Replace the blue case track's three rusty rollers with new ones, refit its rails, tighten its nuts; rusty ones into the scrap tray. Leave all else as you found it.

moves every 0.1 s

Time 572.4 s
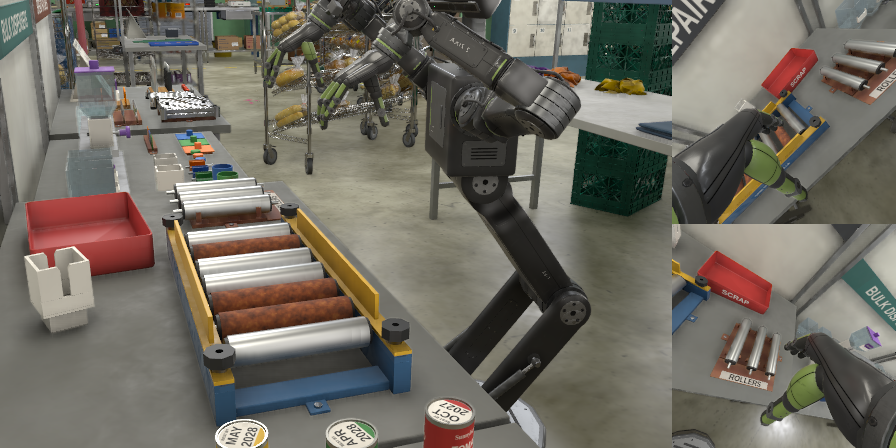C519 R479556669500600500400500492096t515488623i521606624m504606625r487607622l472604602e516519747 L511565589501600501600499507096t515512623i521394624m504394625r487393622l472396602e595553563

R501499501 L501499502
B500502501
B501507502
B501514505
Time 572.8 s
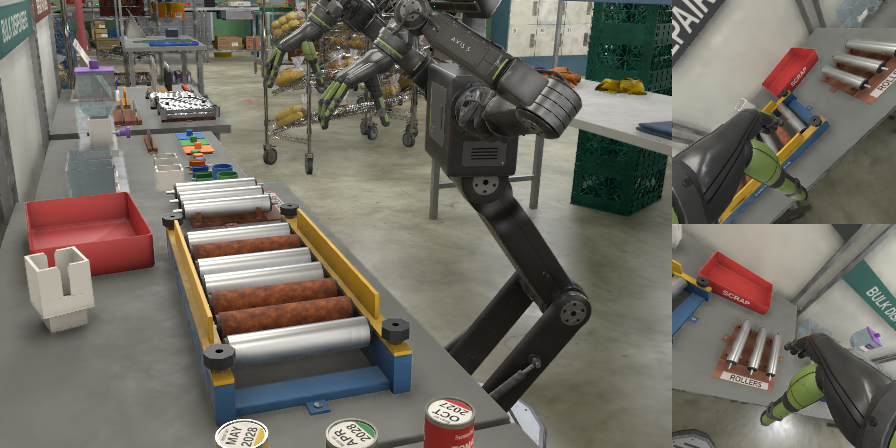C519 R479556667500600500400500492096t515488623i521606624m504606625r487607622l472604602e516519746 L511565588501600500600499507096t515512623i521394624m504394625r487393622l472396602e596553562

L501499498 B502521508
B502528510
R502499498 B503535512
B503540514
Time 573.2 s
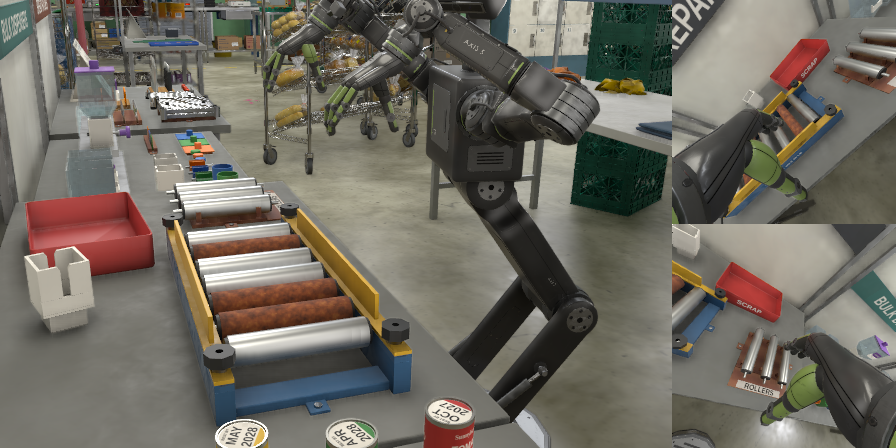C519 R480556653500600500401500489096t515488623i521606624m504606625r487607622l472604602e515519732 L514565574501600500599499510096t515512623i521394624m504394625r487393622l472396602e599553551

B503545516
B504549517
B504552518
B504555519
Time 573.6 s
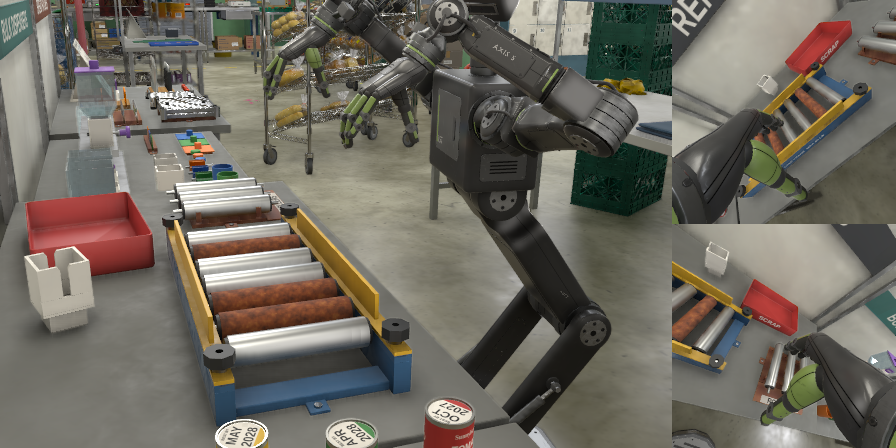C519 R483556623500600500401500483096t515488623i521606624m504606625r487607622l472604602e513519707 L522565546501600501599499516096t515512623i521394624m504394625r487393622l472396602e607554530

B504558520
B504558521
B504559521
B504558520
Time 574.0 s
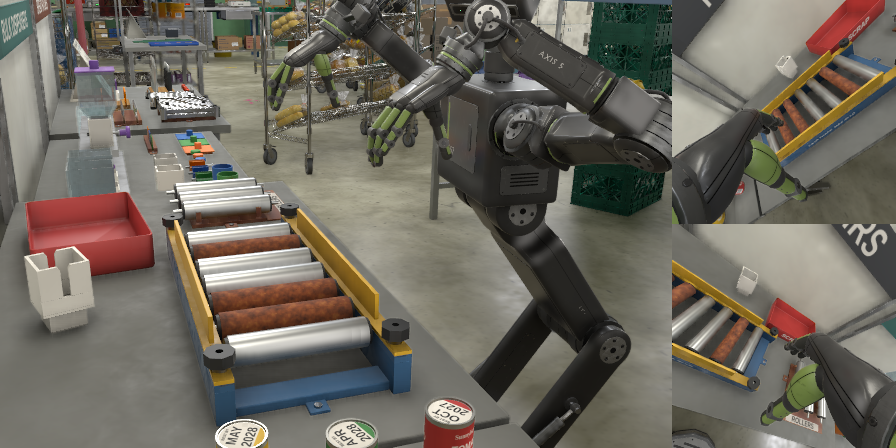C519 R489556591500600500403500477096t515488623i521606624m504606625r487607622l472604602e513519678 L532565516501600501598499522096t515512623i521394624m504394625r487393622l472396602e618553507

B504557520
B504553519
B504550518
B503546516
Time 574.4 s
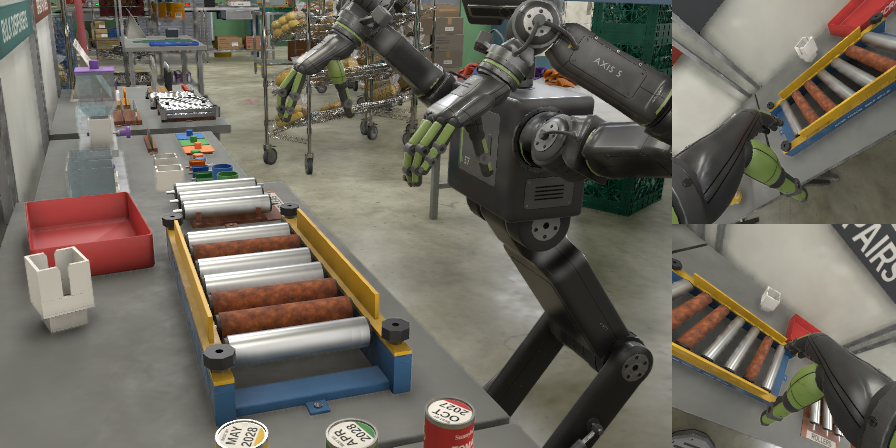C519 R495556562500600500404500471096t515488623i521606624m504606625r487607622l472604602e515519650 L542565491501600501596499527096t515512623i521394624m504394625r487393622l472396602e629553485

B503542515
B503536513
B503529511
B502523508
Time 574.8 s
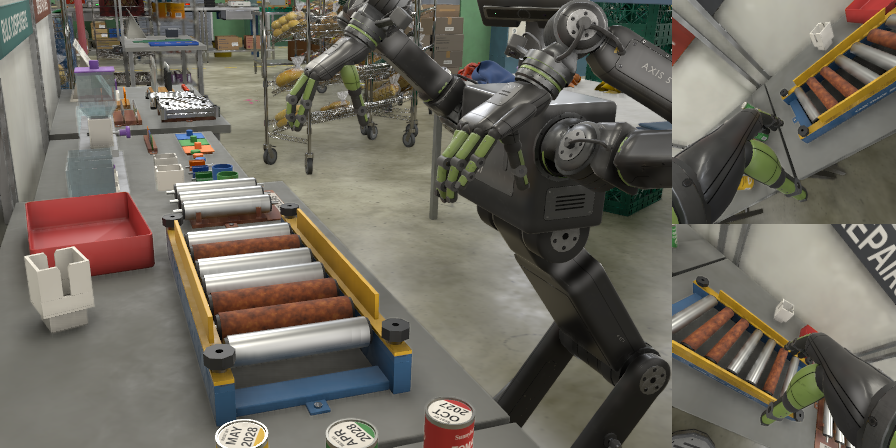C519 R500556544500600500405500468096t515488623i521606624m504606625r487607622l472604602e517519631 L550565474501600501595499531096t515512623i521394624m504394625r487393622l472396602e637553471

B501517505
B501509503
hold
hold
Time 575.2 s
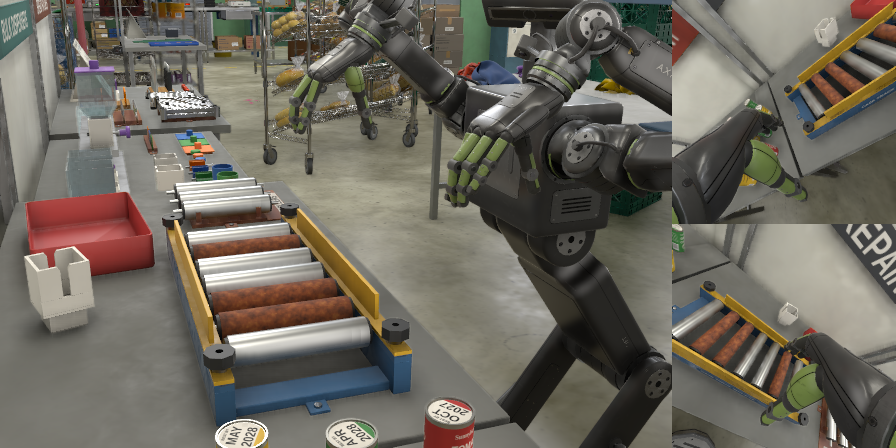C519 R501556540500600500406500467096t515488623i521606624m504606625r487607622l472604602e517519626 L552565471501600501595499532096t515512623i521394624m504394625r487393622l472396602e640552467

hold
hold
hold
hold
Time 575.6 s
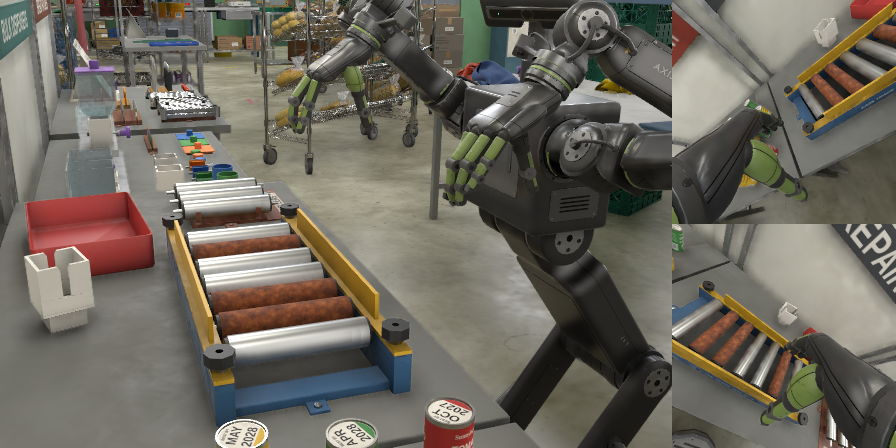C519 R501556540500600500405500467096t515488623i521606624m504606625r487607622l472604602e517519625 L551565471501600501595499532096t515512623i521394624m504394625r487393622l472396602e639553467

hold
hold
hold
hold
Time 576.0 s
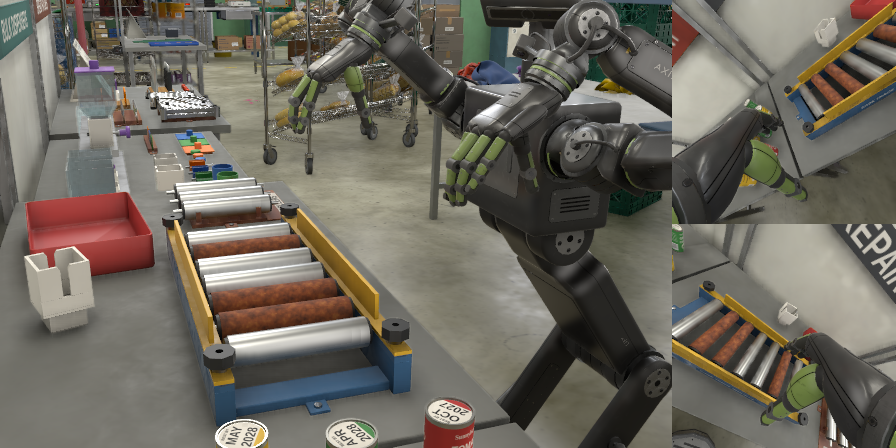C519 R501556540500600500406500467096t515488623i521606624m504606625r487607622l472604602e517519625 L551565471501600501595499532096t515512623i521394624m504394625r487393622l472396602e640553467

hold
L501500500
L501501498501501500500
L501502497502503500500e501506499
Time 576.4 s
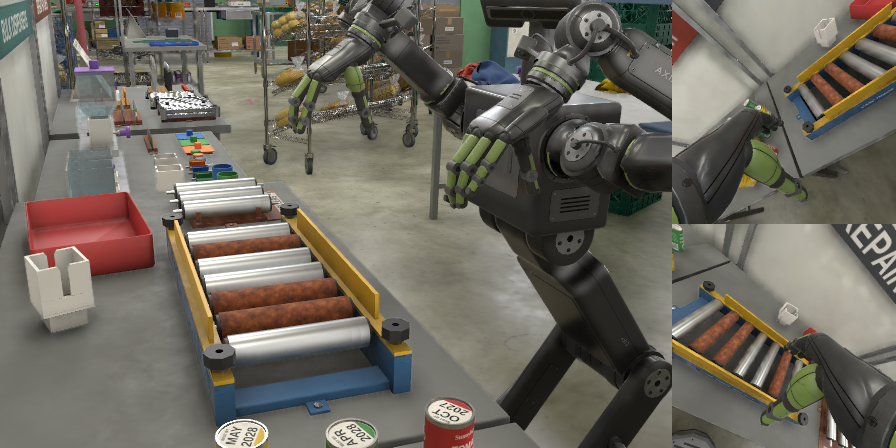C519 R501556540500600500406500467096t515488623i521606624m504606625r487607622l472604602e517519625 L552565470501600501595499531096t515512623i521394624m504394625r487393622l472396602e639554466

L500504496503504500500e500506499
L500505494503504500500e499512497
L499508493504506500500e497515496
L497510493504507500500e496515496
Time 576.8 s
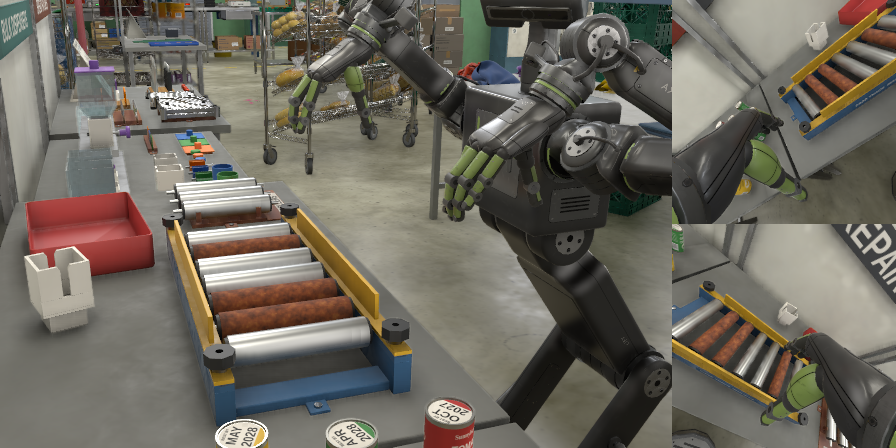C519 R501556540500600500406500467096t515488623i521606624m504606625r487607622l472604602e517519625 L551569467501600507597497523096t515512623i521394624m504394625r487393622l472396602e639558465

L495511493504509500500e494516495
L493512494505511501500e491516494
L491512495505512501500e490516495
L488513496504513502500
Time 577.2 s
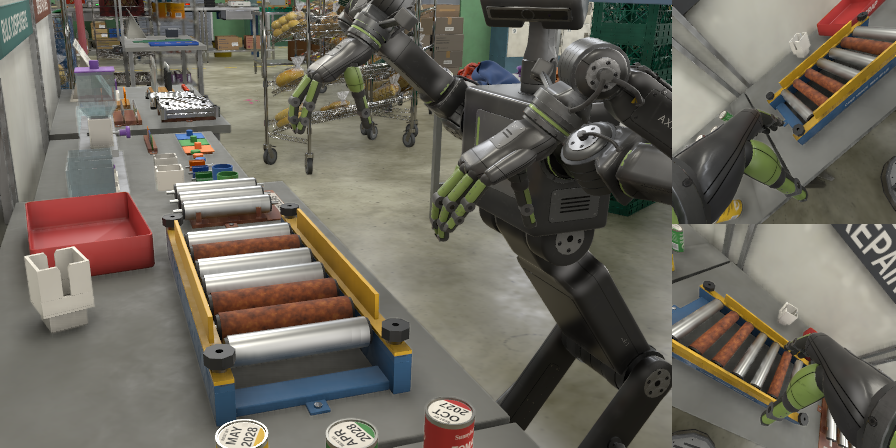C519 R501556540500600500406500467096t515488623i521606624m504606625r487607622l472604602e517519625 L548575464502599514600497506096t515512623i521394624m504394625r487393622l472396602e635565463

L486514497503514502500e485514495
Re501499498 L483513500502515502500e482511495
L481512501501516502500e480508494
Re501499498 L478510503500517503500e477504495
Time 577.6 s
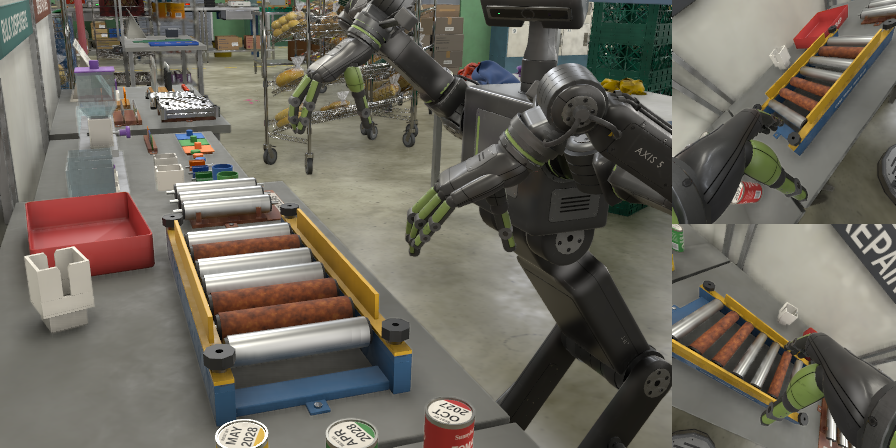C519 R501556540500600500406500467096t515488623i521606624m504606625r487607622l472604602e517519625 L540581464502599517599501483096t515512623i521394624m504394625r487393622l472396602e627570461

Re502499498 L478509504499517502500e477500496
L480506504498515502500e478498497
Re500502497 L481504504497515502500e478496497
Re500503496 L481503504496514502500e480493498
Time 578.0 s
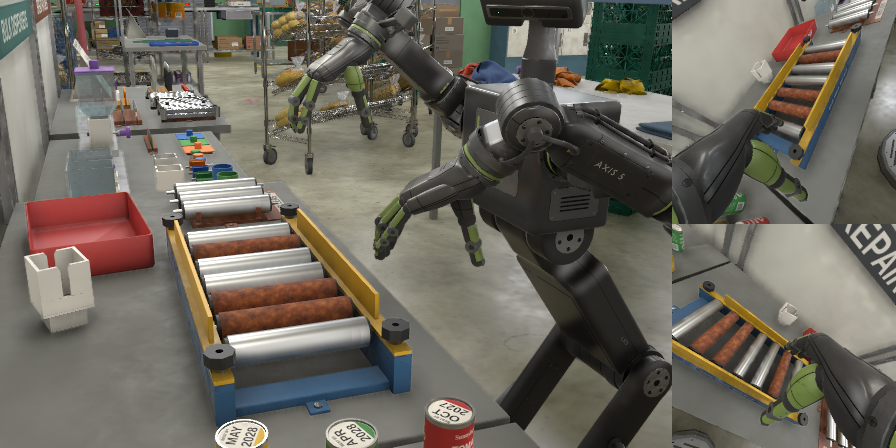C519 R501556540500600500405500467096t515488623i521606624m504606625r487607622l472604602e517518626 L531584465503599513592503461096t515512623i521394624m504394625r487393622l472396602e618569460

L483500503495513502500e481492500
L485498502495511502500e483491500
L487498501495509502500e487490501
L489497501495508502500e490489501
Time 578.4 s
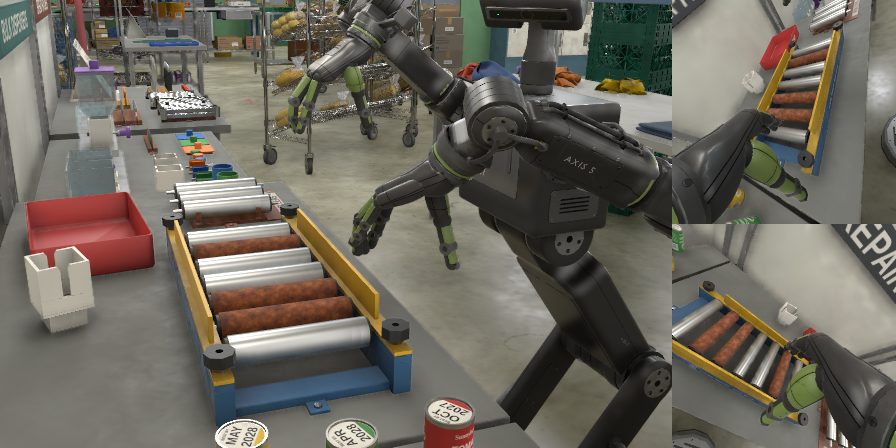C519 R501556540500600500405500467096t515488623i521606624m504606625r487607622l472604602e518519625 L524584465502600507585502448096t515512623i521394624m504394625r487393622l472396602e610565459

L492496501495507501500e490490501
L494496501496506501500e493492501
L496497500497504501500e495494501
L497497500498502501500
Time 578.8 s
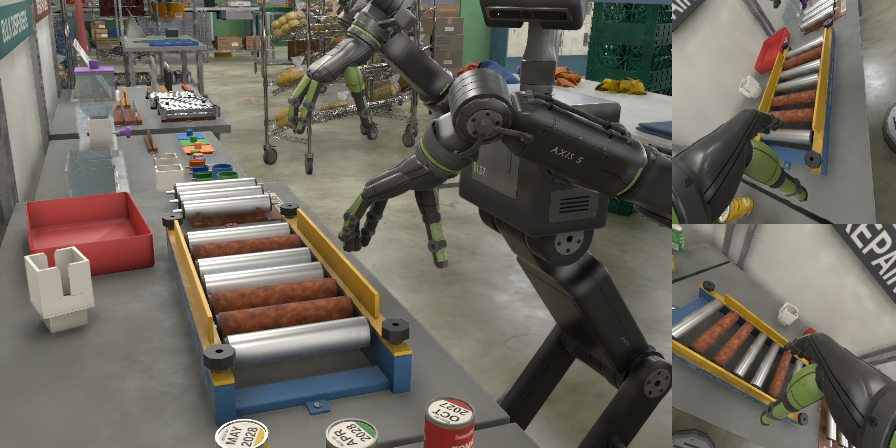C519 R501556540500600500405500467096t515488623i521606624m504606625r487607622l472604602e518519625 L521582464500600500580500440096t515512623i521394624m504394625r487393622l472396602e607562460

hold
hold
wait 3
L501498502
L502497503
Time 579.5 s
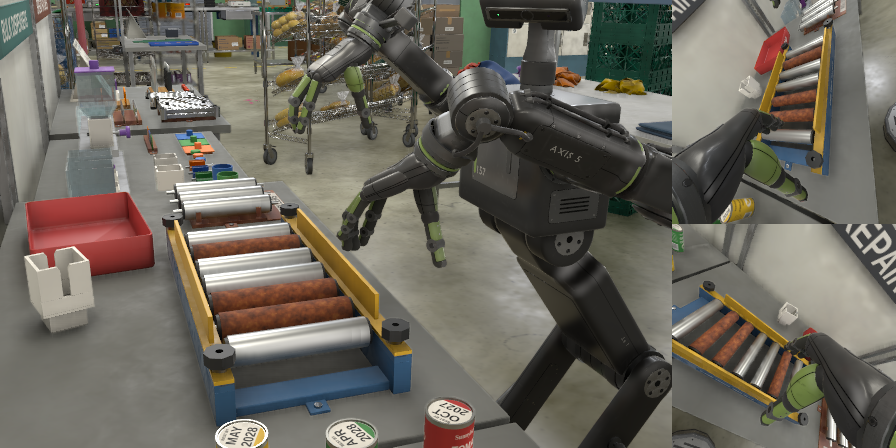C519 R501556540500600500406500467096t515488623i521606624m504606625r487607622l472604602e518519625 L521582464500600500580500440096t515512623i521394624m504394625r487393622l472396602e606561460

hold
hold
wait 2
R502500500499500498500
R505502499496501495500
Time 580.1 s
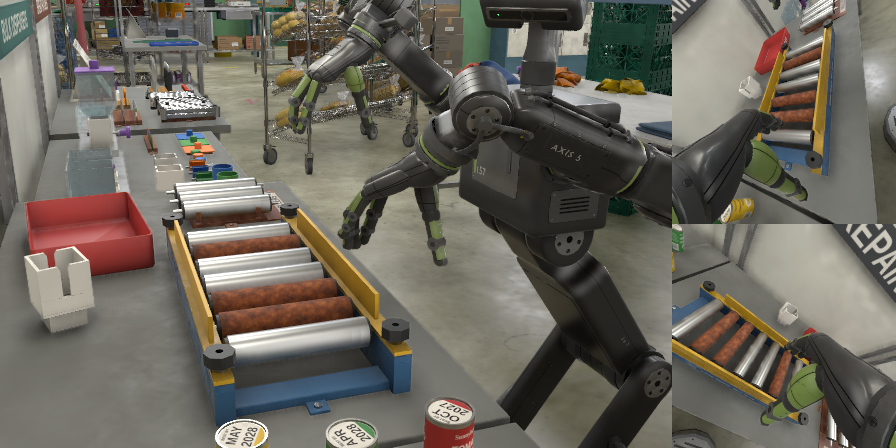C519 R501556540501600500406501467096t515488623i521606624m504606625r487607622l472604602e517519625 L521582464500600500580500440096t515512623i521394624m504394625r487393622l472396602e607561460

R509504497493501492500e495503503
R512506494490502488500e494504505
R516506492488503483500e492507506
R520505491486504479500e490510507
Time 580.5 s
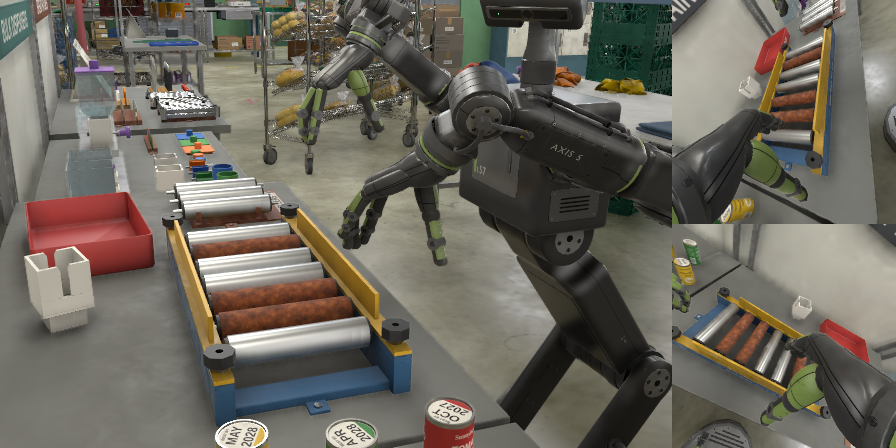C519 R507558536518597486406513469096t515488623i521606624m504606625r487607622l472604602e515521628 L521582465500600500580500440096t515512623i521394624m504394625r487393622l472396602e607561460

R523502490483506475500e489512510
R526498490482508471500e488514512
R528492490481509466500e487515514
R527485490480512461500e487517515
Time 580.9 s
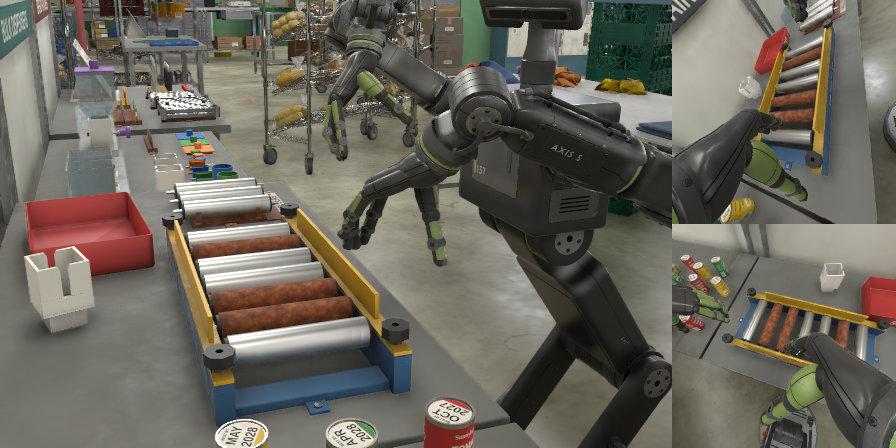C519 R519557530552575459415544471096t515488623i521606624m504606625r487607622l472604602e510527633 L521582464500600500580500440096t515512623i521394624m504394625r487393622l472396602e607561460

R525478492481515456500e486520517
R520470495482516451500e486522519
R512462499483517446500e487523521
R501456503485519441500e487527523
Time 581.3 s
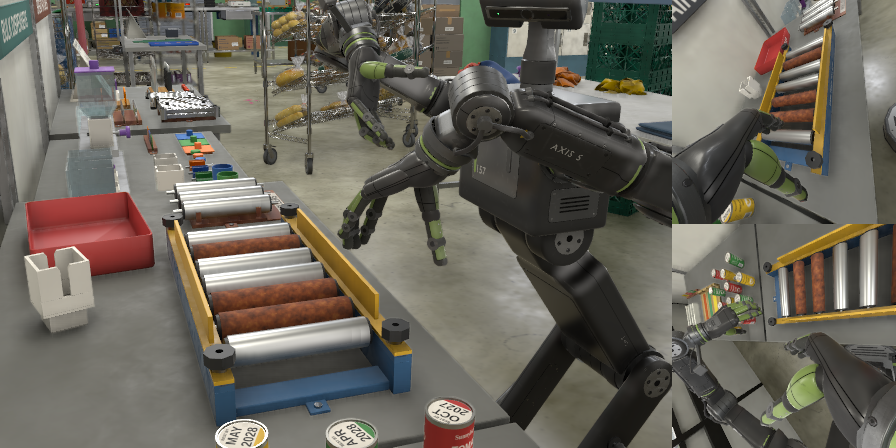C519 R528543526571512430455584469096t515488623i521606624m504606625r487607622l472604602e504535642 L521582464500600500580500440096t515512623i521394624m504394625r487393622l472396602e607561460

R488453508487520437500e489527524
R475454513489519433500e491527525
R462458517490518430500
R453462520490517431500
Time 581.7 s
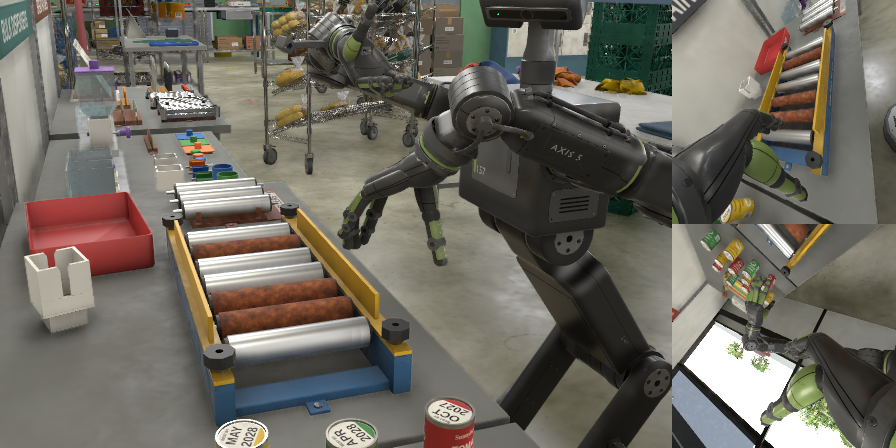C519 R516521530525447419533583456096t515488623i521606624m504606625r487607622l472604602e501546653 L521582465500600500580500440096t515512623i521394624m504394625r487393622l472396602e607561460

R448468522490516433500
R445476524490514436500
R443488526490514437500
R443502529490513437500
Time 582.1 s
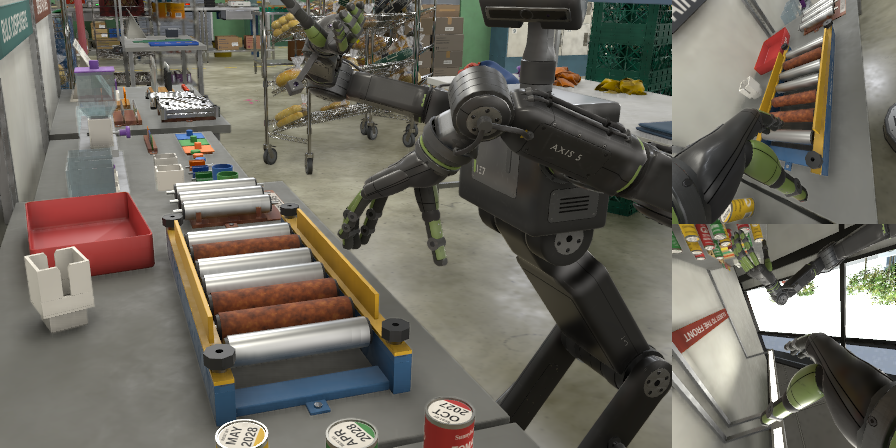C519 R490511540451448430574518435096t515488623i521606624m504606625r487607622l472604602e500554661 L521582464500600500580500440096t515512623i521394624m504394625r487393622l472396602e607561460

R445515532490513437500
R450527534490513438500
R457537535491513440500
R467546535492514442500
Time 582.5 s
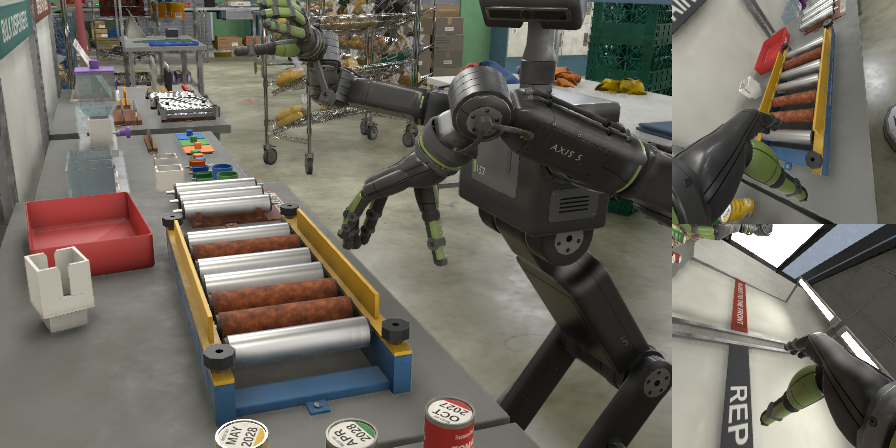C519 R469522552416497446549454426096t515488623i521606624m504606625r487607622l472604602e502559669 L521582465500600500580500440096t515512623i521394624m504394625r487393622l472396602e607561460

R477551536492515444500
R486554535494516447500
R495553534496516452500
R502548532499516458500e503508508
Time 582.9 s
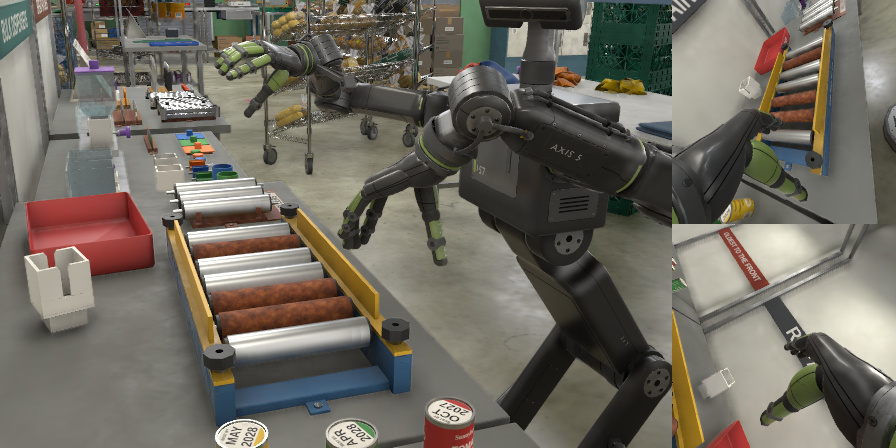C519 R460547567429558460483431430096t515488623i521606624m504606625r487607622l472604602e504564676 L521582465500600500580500440096t515512623i521394624m504394625r487393622l472396602e607561460

R507542530503516465500
R511537528506515470500
R514533527508514474500
R515528526508513478500
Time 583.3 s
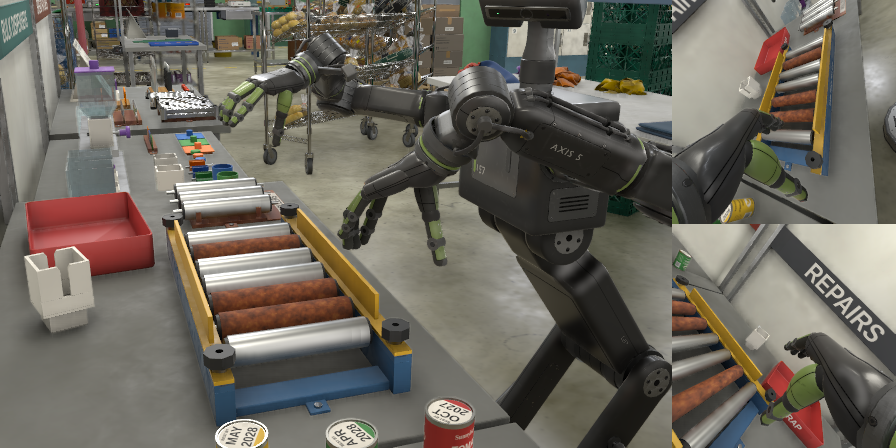C519 R465568581464590478434458438096t515488623i521606624m504606625r487607622l472604602e505565678 L521582465500600500580500440096t515512623i521394624m504394625r487393622l472396602e607561460

R516524525508511481500e500502500
R517520524508510483500
R516517522507509485500
R514514520506508487500
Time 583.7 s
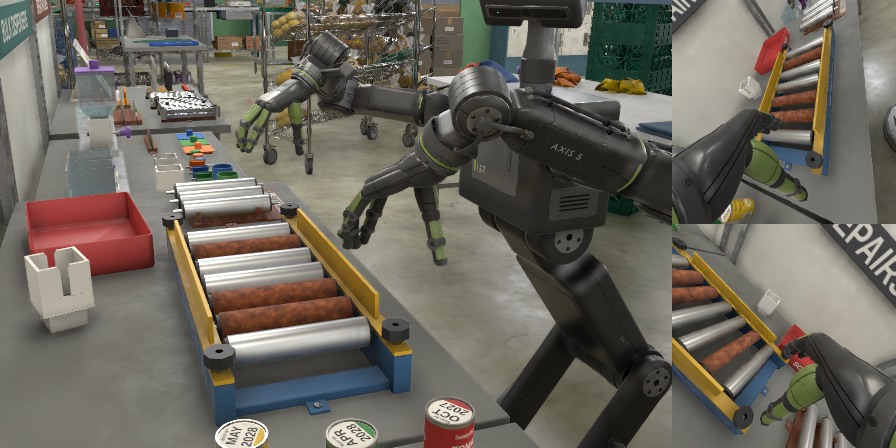C519 R472577590484598490418481446096t515488623i521606624m504606625r487607622l472604602e505565679 L521582465500600500580500440096t515512623i521394624m504394625r487393622l472396602e607561460

R513510517506506490500
R511507513505505492500
R508504509504504494500
R505502506
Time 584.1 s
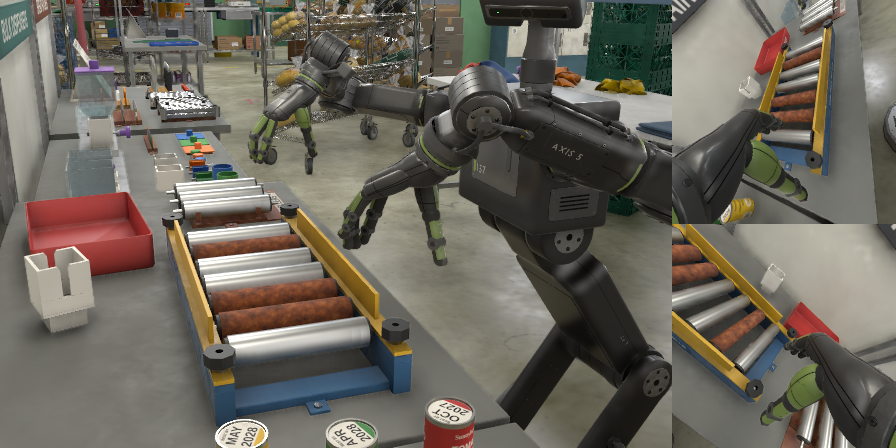C519 R478582597499600499412499453096t515488623i521606624m504606625r487607622l472604602e506565680 L521582465500600500580500440096t515512623i521394624m504394625r487393622l472396602e607561460

R502500504501500499500
hold
R501499501
R501499501
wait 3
R501498502
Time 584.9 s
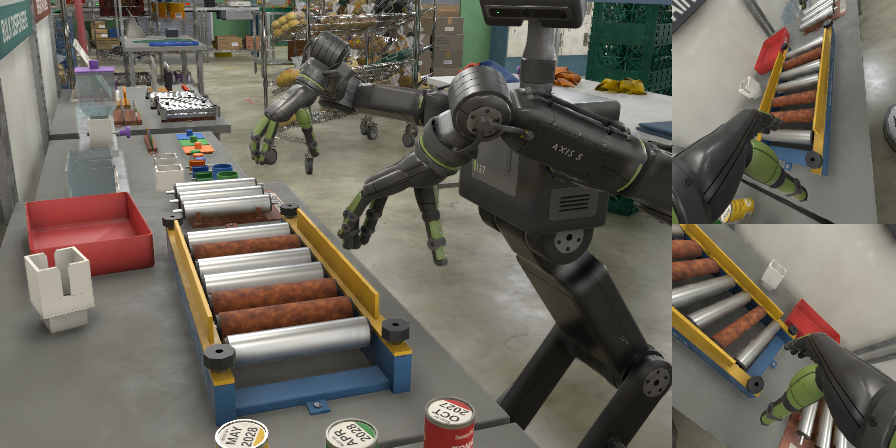C519 R478582598500600500412500453096t515488623i521606624m504606625r487607622l472604602e506565680 L521582465500600500580500440096t515512623i521394624m504394625r487393622l472396602e607561460

hold
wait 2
Lm500502500
Li498500500m500519499r500511501l500502501
Li496500500m500544485r500542494l502524507
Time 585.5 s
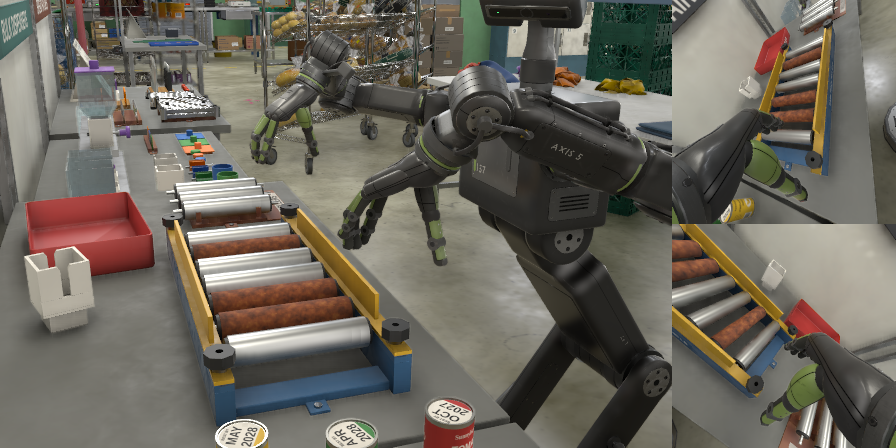C519 R478582598500600500412500453096t515488623i521606624m504606625r487607622l472604602e506565680 L521582465500600500580500440096t515512623i521394624m504399625r487395622l472396602e607561460

Li495500500m502556462r502564467l506554496
Lm502542456r503552448l507562468
Li498500500m502519468r502524454l504539454
Lr501504475l502512462
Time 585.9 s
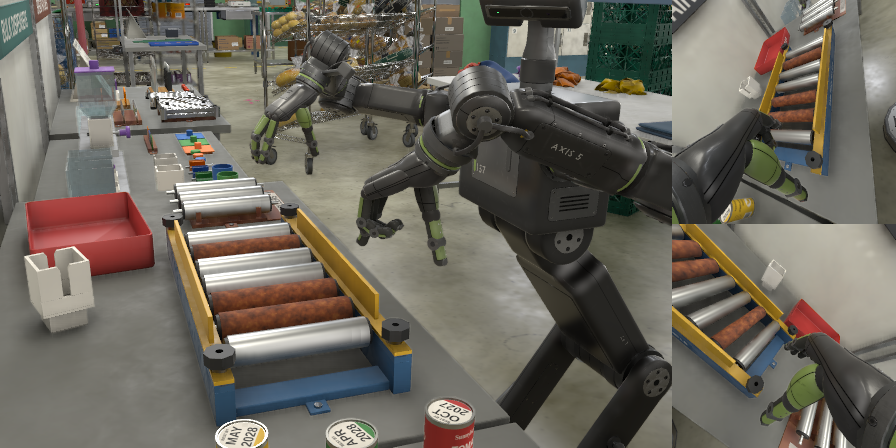C519 R478582598500600500412500453096t515488623i521606624m504606625r487607622l472604602e506565680 L521582465500600500580500440071t515512623i516396624m506456582r490460575l478462577e607561460

Lm500502493
Lm500500495r500500498
Rm500498500 Lr500500498l500500498
Ri498500500m500481499r500489501l500498501
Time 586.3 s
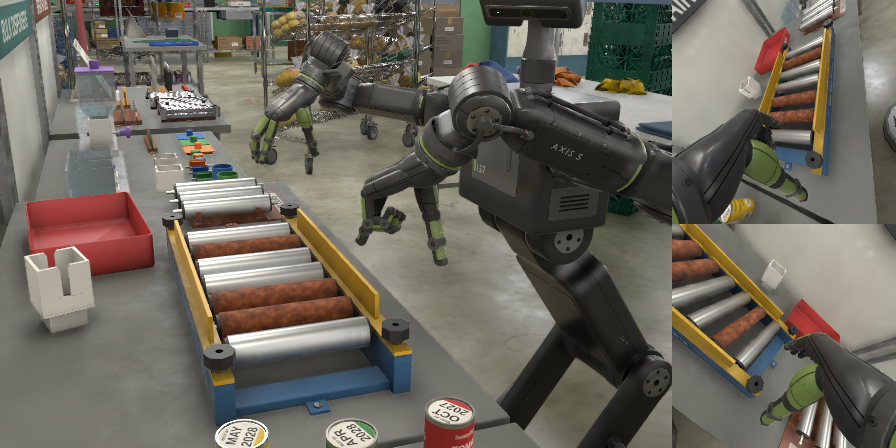C519 R478582598500600500412500453096t515488623i521606624m504606625r487607622l472604602e506565680 L521582465500600500580500440072t515512623i516395624m506456575r490460567l479461561e607561460

Ri496500500m500456485r500458494l502476507
Ri495500500m502444462r502436467l506446496
Rm502457456r503448447l507438468
Ri498500500m502481468r502477454l504461454
